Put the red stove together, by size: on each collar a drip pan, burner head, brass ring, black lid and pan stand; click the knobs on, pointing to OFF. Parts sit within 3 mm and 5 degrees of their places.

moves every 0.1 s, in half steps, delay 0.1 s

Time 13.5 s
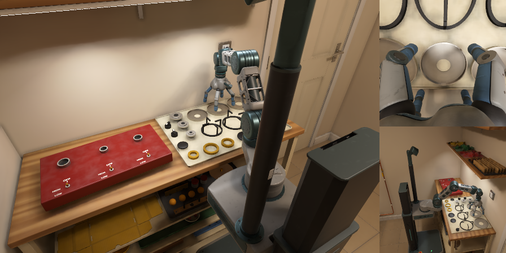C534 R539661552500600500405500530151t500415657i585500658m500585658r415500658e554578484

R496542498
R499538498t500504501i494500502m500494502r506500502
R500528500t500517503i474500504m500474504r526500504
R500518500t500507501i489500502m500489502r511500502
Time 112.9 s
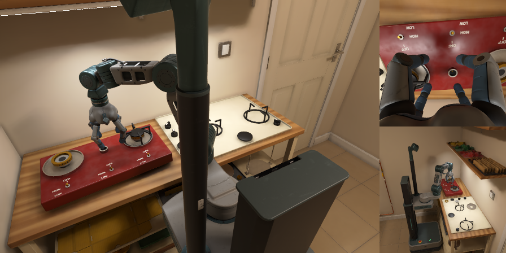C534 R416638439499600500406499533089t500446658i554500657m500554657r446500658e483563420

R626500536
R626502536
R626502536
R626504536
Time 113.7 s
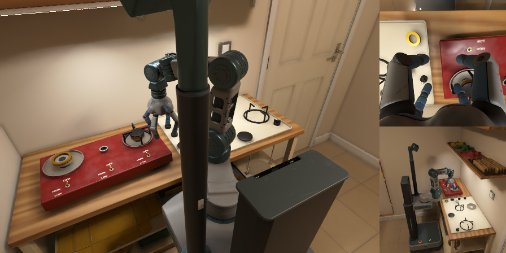C534 R469639454499600500406499533089t500446658i554500657m500554657r446500658e526560415

R625510537
R626512536
R623514536
R623514536
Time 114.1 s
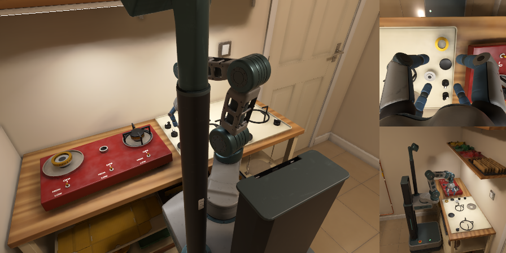C534 R492641461499600500406499533089t500446658i554500657m500554657r446500658e539560408

R625514534
R623516536
R623520536
R623522536
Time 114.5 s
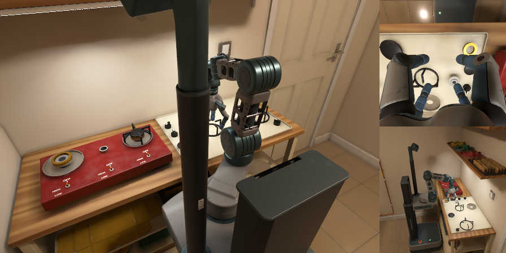C534 R521645469499600499406499533089t500446658i554500657m500554657r446500658e545560404

R622524537
R619528536
R612532534
R601534530
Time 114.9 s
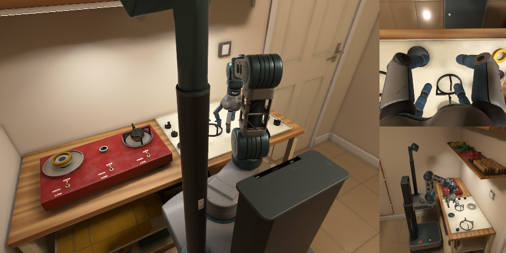C534 R546650476499600499406499533089t500446658i554500657m500554657r446500658e548559408

R581534525
R563536521
R538534514
R522528509
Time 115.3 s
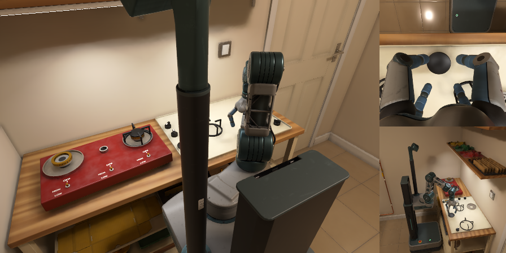C534 R562657480499600499406499533089t500446658i554500657m500554657r446500658e553560416

R508516504
R501506502
hold
hold
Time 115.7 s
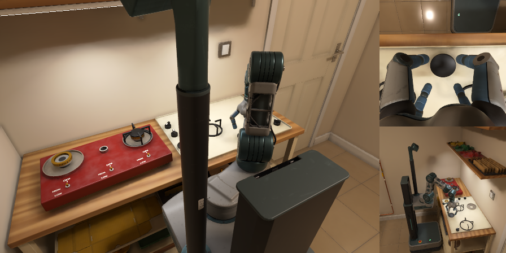C534 R565661481500600500406500533089t500446658i554500657m500554657r446500658e554561419

hold
R497518500
R497536500
R497544500
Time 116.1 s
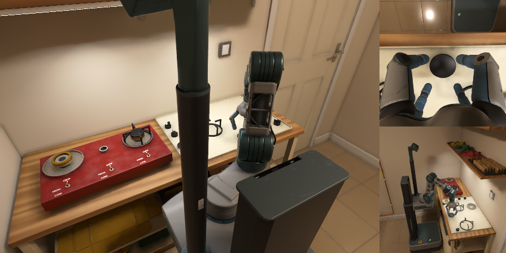C534 R564663481500600500406500533089t500446658i554500657m500554657r446500658e554561420

R499540498r501500500
R500532497t500505499i492500500m500492500r508500499
R500522500t500503500i498500501m500498501r502500500
R500512500t500508499i489500499m500489499r511500498
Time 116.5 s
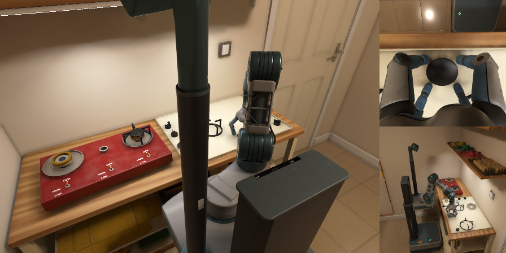C534 R564671481500600500406500533083t500448657i551500657m500551657r449500657e555562424

Rt500499500i502500500m500502500r498500500
Rt500505500i495500500m500495500r504500500
Ri496500501m500496501r499500501
hold
Rt500499500i495500500m500495500
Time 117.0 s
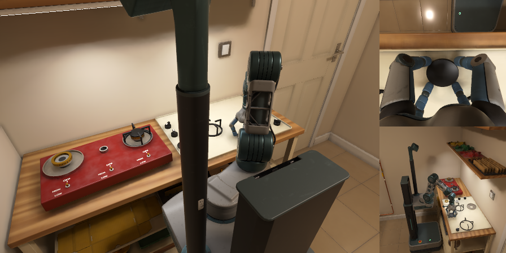C534 R564671481500600500406500533075t500453657i547500658m500546658r453500657e555562425

Rt500503499i494500499m500494499r506500499
Rt500511497i483500495m500484495r517500496
Rt500518495i473500492m500474492r527500492
Rt500519495i471500491m500472491r528500491
R500504500i472500491m500472491
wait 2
R490480497
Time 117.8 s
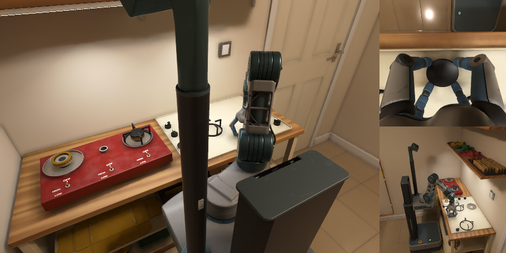C534 R564671481499600500406500533071t500454656i545500657m500544657r455500657e555562425

R475458493
R444440484e482488449
R414440474
R392446468
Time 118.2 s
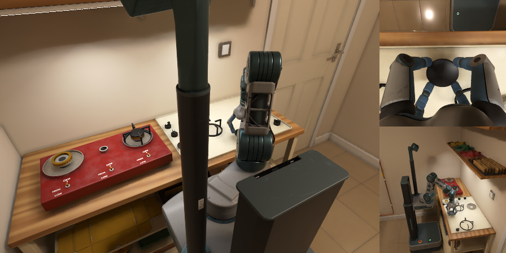C534 R558664480500600500406500533071t500454656i545500657m500544657r455500657e552561419

R381454466
R378460466
R377464464
R374468464
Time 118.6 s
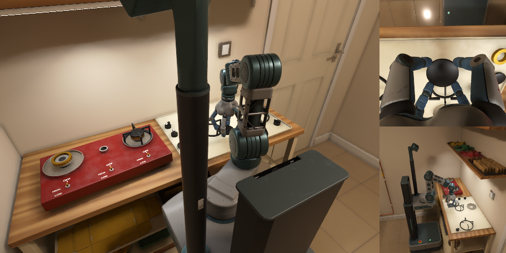C534 R535654473500600500406500533071t500454656i545500657m500544657r455500657e547559408

R372470465
R374472464
R374474464
R374476464
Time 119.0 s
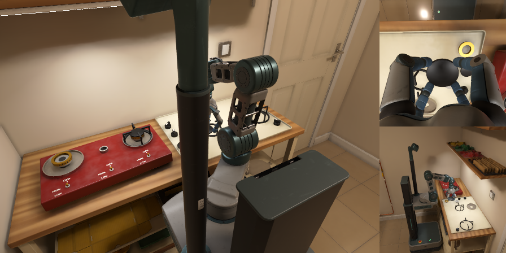C534 R509648465500600500406500533071t500454656i545500657m500544657r455500657e543560406

R372476465
R371478463
R371478463
R374480464
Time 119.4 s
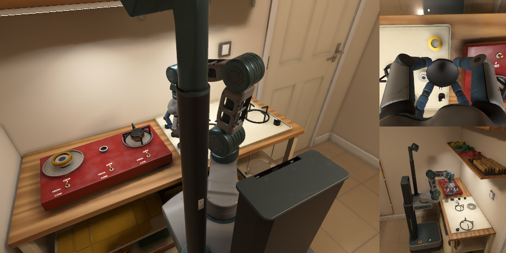C534 R482643458500600500406500533071t500454656i545500657m500544657r455500657e534560411

R374482464
R374484464
R374484464e413500527
R375486466
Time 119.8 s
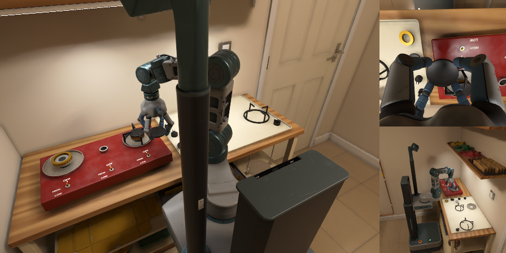C534 R456639450501600500406501533071t500454656i545500657m500544657r455500657e518559417

R377486464
R374488464
R374490464
R374492464
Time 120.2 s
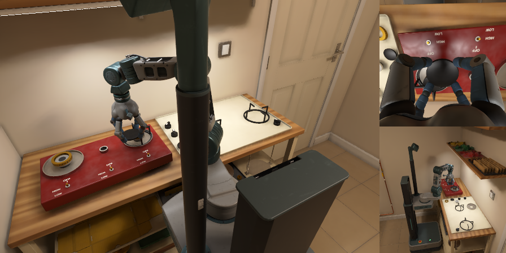C534 R429637442501600500406501533071t500454656i545500657m500544657r455500657e497561420

R374492464
R374494464
R372498465
R372502465
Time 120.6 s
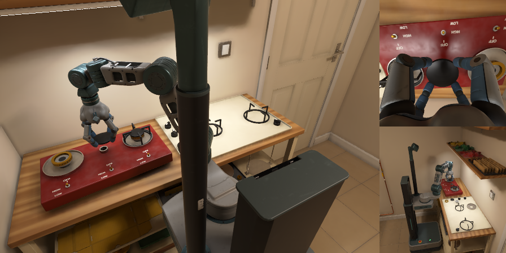C534 R403635435501600500406501533071t500454656i545500657m500544657r455500657e473566419

R374506464
R383512467
R396518470
R418528476e416572480
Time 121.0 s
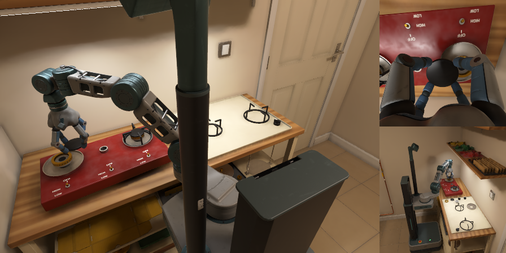C534 R379636428501600500406501533071t500454656i545500657m500544657r455500657e447578414

R441536484
R469536495
R490528500
R500516500
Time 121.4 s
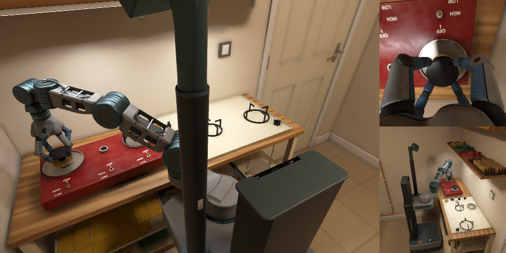C534 R363644424501600500406501533071t500454656i545500657m500544657r455500657e433590411

hold
hold
hold
hold
hold
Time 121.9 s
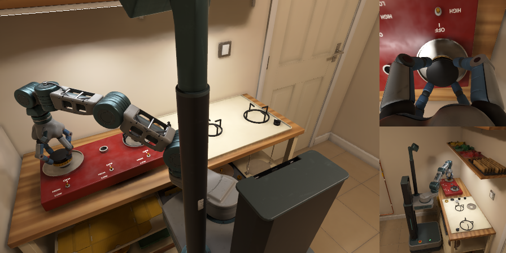C534 R363646424500600500406500533071t500454656i545500657m500544657r455500657e434590411

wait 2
R502498499
R502502499e502492496
R502506499e502492499
R502510499i472499491m500472490r527499491e501494502
R501510502i472499491r527499491e501496502
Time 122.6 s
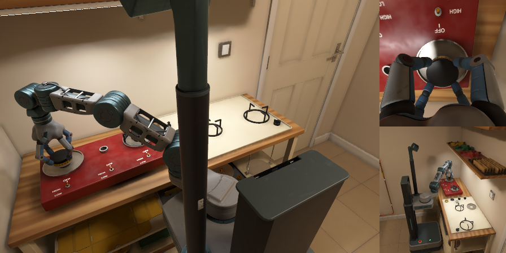C534 R363647423500600500406500533071t500454656i545500657m500544657r455500657e434589411

R501510502i472499491r527499491e502494499
R500506500i472499491r527499491
R500504500i472499491r527499491
Ri472499491r527499491
